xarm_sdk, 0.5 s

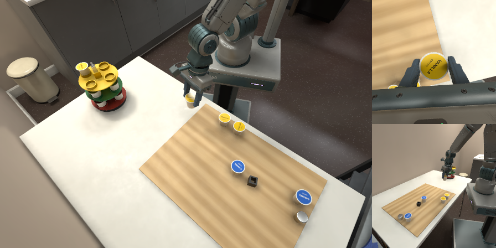R 400 -114 178, 17 -12 -98, -61 -79 0, 49. Base. Camera 862 5 743, -52 -16 -84, -26 97 -3
arm.set_servo_cartesian([400.0, -113.5, 177.8, -179.7, -11.8, -37.8])
arm.set_gripper_position(378)
base.move(0.0, 0.0, 0.0)

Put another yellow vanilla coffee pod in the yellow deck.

arm.set_servo_cartesian([365.9, -234.1, 198.8, -179.8, -11.9, -39.2])
arm.set_gripper_position(357)
